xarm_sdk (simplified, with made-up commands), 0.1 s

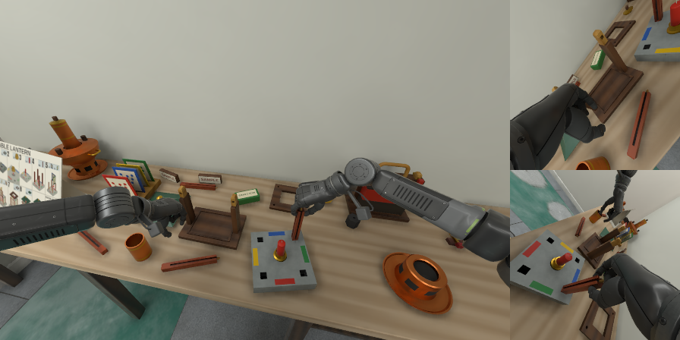R 508 -50 176, 18 9 -98, -16 98 6, 5, tips 15 38 122, 15 72 126, 7 45 63, -10 43 56, -22 42 51. L 399 340 143, 2 6 -100, -94 33 0, 21, tips 15 -22 124, 15 -72 125, 7 -44 74, -10 -40 66, -21 -39 59. Base. Camera 81 19 658, 78 16 -61, 20 -98 0
right.set_servo_cartesian([507.7, -50.2, 175.8, 176.5, 11.3, -171.3])
right.set_gripper_position(47)
right.move_thumb(14.5, 37.8, 121.8)
right.move_index(14.8, 71.7, 125.5)
right.move_middle(6.9, 44.7, 62.7)
right.move_ring(-9.8, 43.2, 55.8)
right.move_little(-22.3, 41.8, 50.8)
left.set_servo_cartesian([399.4, 339.9, 142.7, -179.9, 3.8, -109.3])
left.set_gripper_position(188)
left.move_thumb(14.7, -21.5, 124.3)
left.move_index(14.9, -72.0, 125.4)
left.move_middle(6.6, -43.5, 73.9)
left.move_ring(-9.6, -40.1, 65.8)
left.move_little(-21.4, -39.3, 59.4)
base.move(0.0, 0.0, 0.0)

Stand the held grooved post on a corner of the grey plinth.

right.set_servo_cartesian([507.4, -48.1, 181.8, 176.5, 11.3, -171.3])
right.set_gripper_position(247)
right.move_thumb(14.5, 15.8, 123.8)
right.move_index(14.8, 81.7, 125.6)
right.move_middle(6.9, 42.6, 69.7)
right.move_ring(-9.8, 42.2, 58.8)
right.move_little(-21.3, 40.8, 53.8)
left.set_servo_cartesian([398.6, 401.7, 143.3, -179.9, 6.6, -109.3])
left.move_thumb(14.8, -21.9, 124.2)
left.move_index(15.3, -72.0, 125.3)
left.move_middle(6.6, -44.0, 73.2)
left.move_ring(-9.7, -40.1, 65.6)
left.move_little(-21.2, -39.3, 59.1)
